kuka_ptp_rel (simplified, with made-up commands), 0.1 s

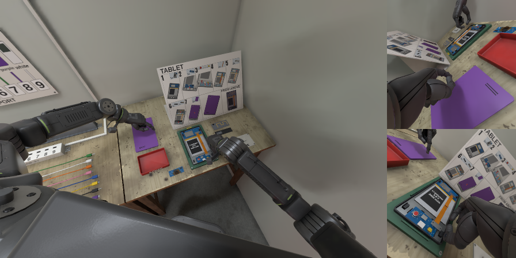R joints 25 21 -56 105 15 -64 28, 454 12 34, 4 2 -100, 83 56 5, 4, tips 14 27 91, 15 51 92, 5 36 62, -8 34 55, -18 33 49. L joints 45 68 -71 84 113 -42 -63, 475 351 40, -2 -2 -100, -56 83 0, 0, tips 27 -65 80, 24 -92 102, 4 -34 54, -8 -32 50, -19 -31 46. Torso joints 781. Base. Head 13 54. Camera 123 18 641, 57 13 -81, 22 -97 0

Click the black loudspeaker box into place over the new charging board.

R: PTP_REL {A1 2.45, A2 -0.22, A3 0.80, A4 -4.15, A5 3.44, A6 1.66, A7 -2.80}
R: GRIP(16.0)
R: SET_little({little_x 0.0, little_y -0.1, little_z 1.0})
